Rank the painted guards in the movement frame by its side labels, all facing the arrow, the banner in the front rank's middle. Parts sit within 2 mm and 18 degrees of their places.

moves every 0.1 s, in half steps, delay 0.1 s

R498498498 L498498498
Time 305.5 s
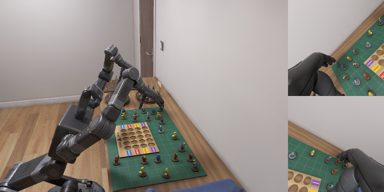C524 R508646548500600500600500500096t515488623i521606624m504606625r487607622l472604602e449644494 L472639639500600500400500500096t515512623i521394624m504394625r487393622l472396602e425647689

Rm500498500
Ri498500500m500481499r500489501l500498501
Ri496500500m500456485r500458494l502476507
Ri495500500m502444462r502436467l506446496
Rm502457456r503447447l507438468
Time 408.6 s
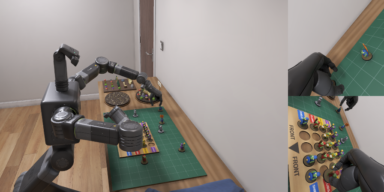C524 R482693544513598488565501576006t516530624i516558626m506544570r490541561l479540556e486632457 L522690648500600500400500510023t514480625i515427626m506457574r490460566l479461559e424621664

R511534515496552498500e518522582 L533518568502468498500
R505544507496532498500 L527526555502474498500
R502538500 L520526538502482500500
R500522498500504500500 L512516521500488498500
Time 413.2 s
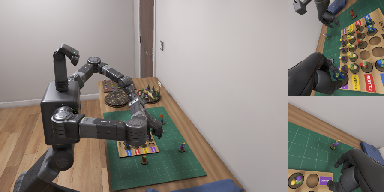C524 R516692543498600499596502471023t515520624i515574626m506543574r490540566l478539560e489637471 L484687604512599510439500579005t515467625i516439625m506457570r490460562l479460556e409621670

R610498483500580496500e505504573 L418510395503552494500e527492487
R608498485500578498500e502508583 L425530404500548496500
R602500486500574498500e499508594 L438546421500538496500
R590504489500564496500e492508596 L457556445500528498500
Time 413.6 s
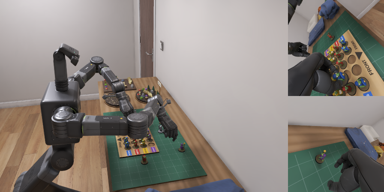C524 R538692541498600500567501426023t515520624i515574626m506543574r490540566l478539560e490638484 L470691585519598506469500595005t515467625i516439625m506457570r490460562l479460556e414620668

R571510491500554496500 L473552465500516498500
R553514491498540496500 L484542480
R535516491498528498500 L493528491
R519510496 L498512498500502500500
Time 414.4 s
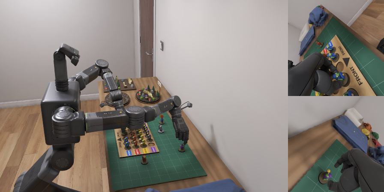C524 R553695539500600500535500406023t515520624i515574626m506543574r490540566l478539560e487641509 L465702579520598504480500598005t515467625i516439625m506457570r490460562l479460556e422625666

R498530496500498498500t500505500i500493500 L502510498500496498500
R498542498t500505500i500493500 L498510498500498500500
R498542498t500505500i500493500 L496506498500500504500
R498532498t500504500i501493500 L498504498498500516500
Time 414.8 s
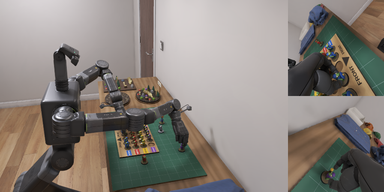C524 R553703539500600500536500407014t515526624i515566626m506543574r490540566l478539560e486645509 L465704579520598505479500598005t515467625i516439625m506457570r490460562l479460556e422627666

R498520498t500504500i501492500 L506504501495500526500
R498508498t500505500i501492500 L512504501493500527500
Ri500493500 L512504501494500523500e519498488
Ri500494499 L506502499t501494498i500505499r500499499e515500489
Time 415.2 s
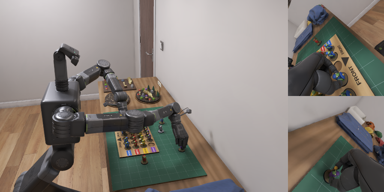C524 R553706539500600500536499407006t515530625i516559627m506544574r490540566l478539560e486646510 L466705579505600501479500598005t515467625i516439625m506457570r490460562l479460556e425625664

Rt500504499i501494498m500500499r500500499l501500499 L500500498499500506500
Rm500500497r500500497l501500498
Rl501500497
Rm500500497r500500497
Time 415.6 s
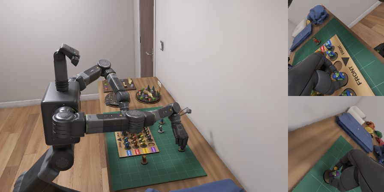C524 R553706539500600500536500407006t515529625i516557626m506544572r490540564l479539558e486646509 L467705579501600500479500598004t515467624i515439626m506457570r490459561l479461556e426625663

R498492498 Lt500497500i500503500
R498480498 Lt500501500i500501500
R494460497502492500500 Li500499500
R488440499500482502500e515464455 Lt500502500i500498500
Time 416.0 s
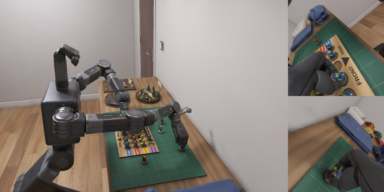C524 R553702539500600500537500407006t515529625i516557626m506544570r490540562l479539556e487645507 L467705579501600500479500598006t515469625i515438626m506457569r490459561l479461556e426625663

R478438502500464504500m500500499r500501499l500501499e519460436 L498492498t500502500i500497500
R467452507498444504500e518466423 L498480496t500503500i499497500
R455474512498426504500e513478407 L504460500500496500500t500508500i499492500m500500502r500500502l500500501
R448488513495412506500e509484410 L515442508500488500500t500513500i500487500l500500502
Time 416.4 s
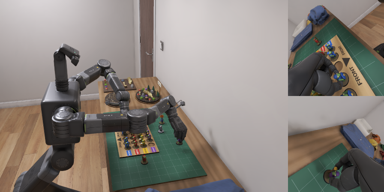C524 R547693541499600498566500425006t515529625i516557626m506544569r490541562l479540556e490638492 L467702579501600500478500598011t515472625i515435626m507457570r490459562l479461556e426624664

R444494515493406505500e503486412 L532432517500476500500t500513500i500487500m500500502l500501502
R440498516494404503500e498488417 L550434527500464500500i500491499m500500502r500500502l500500502
R440500518494402503500e494490419 L566450539500452500500m500500503
R440498516494402501500e491490427 L580474548500444500500r500500502l501500502
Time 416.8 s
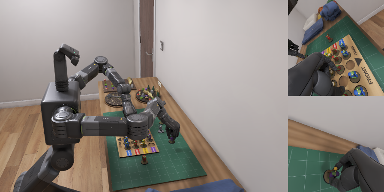C524 R536693544499600492598499481006t515529625i516557626m506544569r490541562l479540556e490635476 L476690585501600500457500590030t515484625i515422625m507457573r490459564l478461558e421618665

R442498516494402501500e489492431 L587492551500438500500r500501501
R440498516494402499500e486492434 L589498553502436500500r500501501
R440498516492402497500e486494440 L589498551502436498500e517502492
R438498514494402497500e484494442 L589498553500436498500
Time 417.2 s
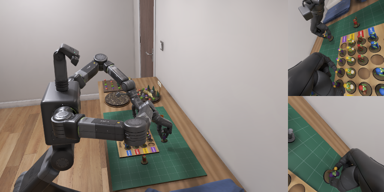C524 R527693546505599489593500538006t515529625i516557626m506544569r490541562l479540556e488634466 L491689594500600500427499569031t515485625i515421625m507457574r490460566l479461560e422615663

R440498514494402495500e485494452 L589498553500436498500
R440498514496402496500t502504499i500496499 L589496553500436498500
R442498512496408496500 L587498551500436500500
R449498511499416494500 L589498553500436500500
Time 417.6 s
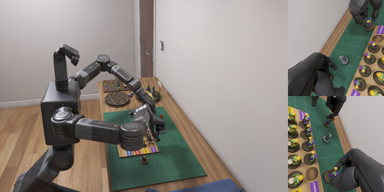C524 R514693550516598492543500590006t516529625i516557626m506544569r490541562l479540556e485633455 L511689606500600500404500527031t515485625i515421625m507457574r490460566l479461560e429615659

R459510508499430494500 L585498551502438498500
R471536505500450496500 L576498546502444498500
R482546502500470500500e502520502 L561500536502454498500e543502468
R490540501500486500500e502516504 L544506526500468500500e533502471
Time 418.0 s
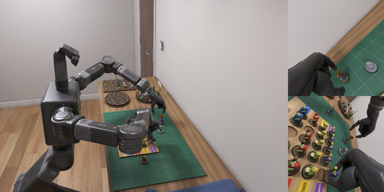C524 R508699551521598499508500600006t516529625i516557626m506544569r490541562l479540556e484635453 L526689615500600500401500489031t515485625i515421625m507457574r490460566l479461560e438616653

R496520502 L525510515500480500500
L509504507
R498502500
Rt500504499
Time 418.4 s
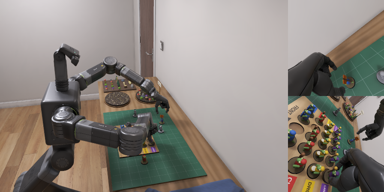C524 R508701552521598499506500600006t516529625i516557626m506544569r490541562l479540556e484636453 L530691617500600500402500480031t515485625i515421625m507457574r490460566l479461560e440617651

L498498498
L500500498t500497500i500503500
R498504502 L500514500t500494500i500505500
R496510504502498498500 L500530500
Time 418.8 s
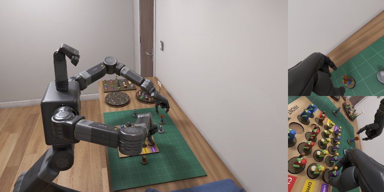C524 R508702552521598499506500600006t516529625i516557626m506544569r490541562l479540556e485636453 L530691617500600500402500480028t515483625i515424625m507457574r490460566l479461560e441617651

R494512503502498500500 L498544500t500495500i500505500
R494506501502498504500 L498548500t500496500i500504500
R500504498500500516500 L498546500t500496500i500504500
R506504499501500526500 L498540500t500495500i500504500
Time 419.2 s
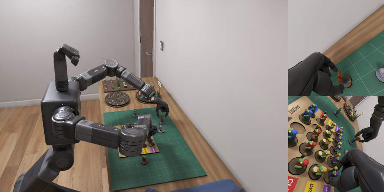C524 R507704552519598500505499600006t516529625i516557626m506544569r490541562l479540556e485638454 L530700618500600500402500480021t515478625i515428625m507457574r490460566l479461560e442621650

R512504499501500528500 L498530500t500495500i500504500e507510495
R510502499502500522500 L498520500t500495500i500504500e509506493
R504500498501500514500 Lt500495500i500504500e504504496
R500500498501500506500 Lt500495500i500504500
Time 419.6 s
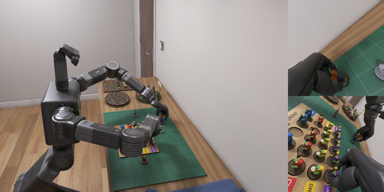C524 R509705552503600501505499600006t515529625i516557626m506544569r490541562l479540556e485640455 L530705618500600500402500480013t515472625i515432625m507457574r490460566l479461560e443624650

Lt500495500i500504500
Lt500495500i500505500
Lt500495500i500505500
Lt500495500i501505500
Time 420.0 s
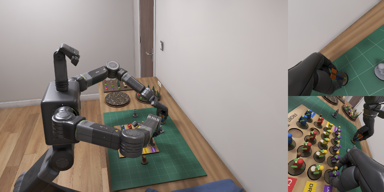C524 R509705552501600501505498600006t515530625i516557626m506544569r490541562l479540556e485640455 L530705618500600500402500480005t515467625i515437625m507457574r490460566l479461560e443624650

Lt500497499i500502499
R498498500t500504499 Lt500496498i500503499m500500498r500500498l500500498
Lm500500497r500500497
Ll500500497
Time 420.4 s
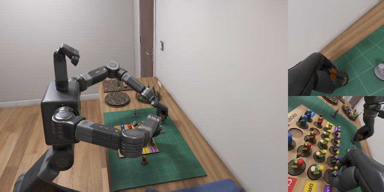C524 R509705552501600501505499600006t515529624i516557626m506544569r490541562l479540556e485640455 L530705618500600500402500480004t515466625i515438626m507457573r490460565l479461559e443624650

Lm500500497r500499498
hold
R498498502
Lm500500499r499500499l500499499
hold
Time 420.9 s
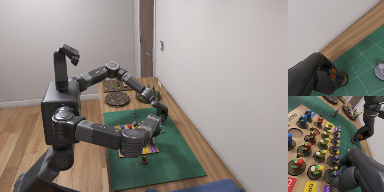C524 R509705553501600501505499600006t515529624i516557626m506544569r490541562l479540556e485640456 L530705618500600500402500480004t515466624i515438626m507456570r491459562l479461557e443624650

hold
Rt500502499i500498499 L498486500
Rt500501500i500501500 L496472498500502500500
Rt500499500 L493448493502512498500
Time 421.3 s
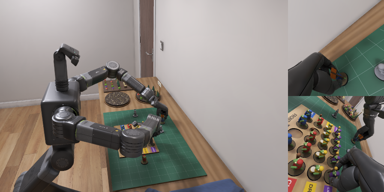C524 R509705553501600501505499600006t515529624i516557626m506544569r490541562l479540556e485640456 L530705618500600500402500480004t515466624i515438626m507456570r490459562l478460556e443624650

R498496498t500498500i500502500 L485432488502526500500
R498486498t500498500i500502500e500502500 L474410481502548500500e464456522
R498474498t500497500i499503500e502482502 L463404472502568500500
R496454500t500492500i499512500m500500502r500500502l500500501 L455424465504582498500
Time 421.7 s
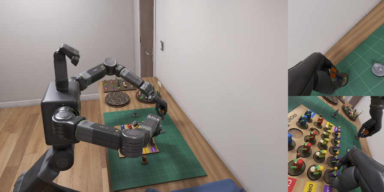C524 R509704553501600501505499600009t515527624i516559626m506544569r490541562l479540556e485640455 L528693616500600501400500497004t515466624i515438626m507456570r490459562l478460556e439618653

R496440500t500489500i499515499l500500502 L452460461504590498500
R497446494500496500500t500493500m500499503 L450486461504596498500e481558528
R497466486500492500500t500498500i500506500m500500502r499500502l500500502 L450496461504600498500e490562521
R492486475500484500500t500502500i500501500m500500502 L448500461504602498500
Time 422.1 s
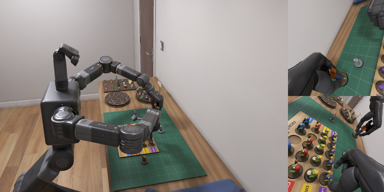C524 R508695552501600502504498600025t515518624i515572625m506543571r491541563l479540557e485635455 L519683609502600504415500552004t515465624i515438626m507456570r490459562l478460556e432619659

R489494465500476500500m500500502r500500502 L446498456502604496500
R485498452500468502500r500499501l500499501 L444500456500604496500
R485498446500464502500m500500501 L444500456500604496500e530530481
R483498444500462500500 L446500458500602498500e539520472
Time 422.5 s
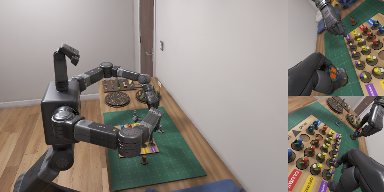C524 R507693546501600502489499599023t515520624i515573625m506543574r490541565l478540559e483637450 L509683601508600503468500595004t515465624i515438626m507456570r490459562l478460556e433629660

R483498444498462500500 L448500459500604498500e544516464
R483498444498462500500 L448500459498602498500e548514459
R483498444498460500500 L446500458498604496500e547510456
R483500444500460502500 L448500461498602496500e547508452
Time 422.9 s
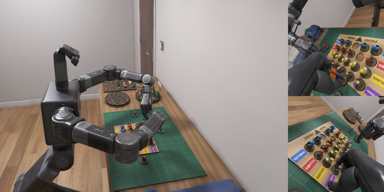C524 R504693534501600501461499592023t515520624i515573625m506543574r490540566l478539559e480639444 L498683592510599495543500590004t515465624i515438626m507456570r490459562l478460556e442632652

R483496446500462502500 L448500461496604498500e547504448
R483498446498462500500 L448500461496602500500e546496446
R481500446498462500500 L448500461496604500500e544490444
R483498450498464500500 L450498461496602498500e542492442
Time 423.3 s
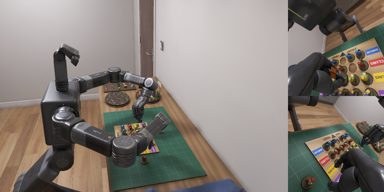C524 R501693523500600501438499579023t515520624i515573625m506543574r490540566l478539559e478640440 L488683584506599486591500541004t515465624i515438626m507456570r490459562l478460556e451632642

R484498454498468500500 L450500461496602500500e538490441
R487504465498474500500 L450500459496602502500e537470435
R492514475498482500500 L452500459496602502500e533464435
R495514487 L454526461496594502500e530486437
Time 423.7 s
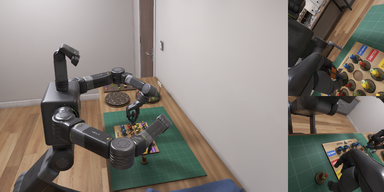C524 R498694515500600500424500565023t515520624i515573625m506543574r490540566l478539559e477640439 L478683575495598483596500474004t515465624i515438626m507456570r490459562l478460556e457627631

R496506496500496500500 L457562466496586502500e528502439
L466580477498566504500e523516448
L476576483498548502500e516520463
L487556491498524500500
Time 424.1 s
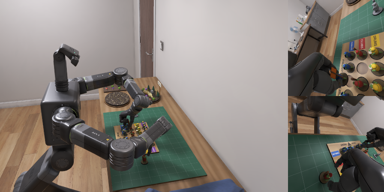C524 R498696513500600501422500562023t515520624i515573625m506543574r490540566l478539559e476641438 L471693570486598486572500431004t515465624i515438626m507456570r490459562l478460556e461628623

L492536497500510500500
L498516502
L498504502
hold
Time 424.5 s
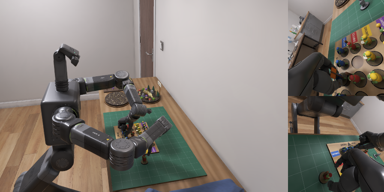C524 R498695513500600500422500562023t515520624i515573625m506543574r490540566l478539559e476641438 L470702568484598487564501423004t515465624i515438626m507456570r490459562l478460556e463632619

hold
L498498502
hold
R498498502 L499498506
hold
L498498504
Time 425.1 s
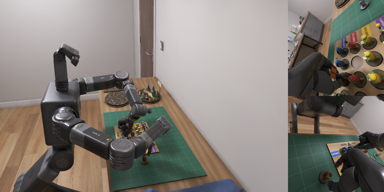C524 R498695513500600500422500562023t515520624i515573625m506543574r490540566l478539559e476641438 L470702569484598487564501423004t515465624i515438626m507456570r490459562l478460556e463632620

hold
R498498502
hold
R498504502t500505500i500496500 L498502500
R496518504500496500500i500495500 L500508498504502502500
R496534504500494500500t500505500i500495500 L502510496508502503500
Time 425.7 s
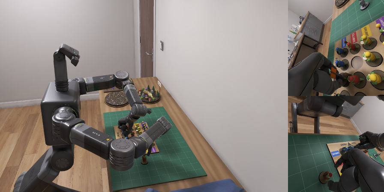C524 R498697514500600500421500562019t515523624i515571625m506543574r490540566l478539559e477641439 L470702569483598488564501423004t515465624i515438626m507456570r490459562l478460556e463633619

R498542502t500505500i500495500 L504508498506502501500
R498540500498498500500t500504500i500495500 L502506500507500495500
R498528502t500504500i500495500 L494504499512500485500
R496514504t500505500i500495500e502498502 L488504495518500478500
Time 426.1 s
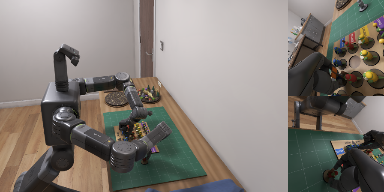C524 R498704514500600500420500560012t515528625i515566626m506543574r490540566l478539559e477644440 L471704568485599493563504423004t515465624i515438626m507456570r490459562l478460556e464633617

R498504502i500495500e502496502 L487504493518500478500
Rt500504500i500494500 L488504495514500483500
Rt500505500i501494500
Rt500502499i500497499
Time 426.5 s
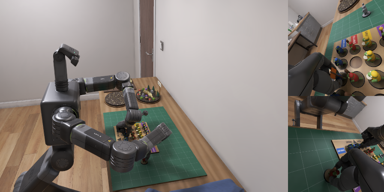C524 R498706514500600500420500560005t515531625i515561626m506543574r490540566l478539559e477644440 L469705567498600504564504423004t515466624i515438626m507456570r490459562l478460556e465631612

Rt500504498i500496498m500500498r500501499l501500499
Rm500500497r500501498l501500498
Rt500504499r500500497 Lt501498500
Rm500500497r500500497l500501498 Lt500499500i500501500
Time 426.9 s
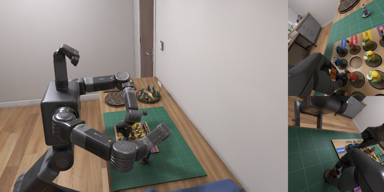C524 R498706514500600500420500560005t515532624i516560625m506543572r490541564l479539558e477644440 L469705568498600504564504423004t515466624i515438626m507456570r490459562l478460556e465631612

Lt500501500i500499500
R498498502
Lt500502500i500498500
Lt500502500i500497500
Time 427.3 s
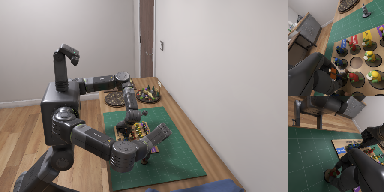C524 R498706514500600500420500560005t515531624i516560625m506544570r490541562l478540556e477644440 L469705568498600504564504423005t515467624i515437626m507456570r490459562l478460556e465631612

Lt500505500i500495500
Lt500511500i499491500m500500502r500500502l500500502
Ll500501502
Li500495500m500501503l501501503
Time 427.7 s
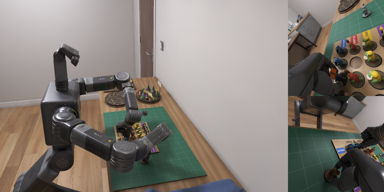C524 R498706514500600500420500560005t515531624i516560625m506544570r490541562l478540556e477644440 L469705568498600504564504423019t515476624i515429626m507456571r490459563l478460557e465631612

Lt500503500m499500502r500500502l501500502
Lm499500502r500500502
Ll500500501
Lm500500501
Lr500501501
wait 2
L498488500
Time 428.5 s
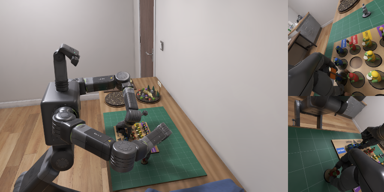C524 R498706514500600500420500560005t515531624i516560625m506544570r490541562l478540556e477644440 L469705568498600504564504423022t514479624i515427626m506457574r490460566l478461560e465631612

L498476500
L498456502e498470502
L498438502e496460504
R498488502 L498430502e493456507
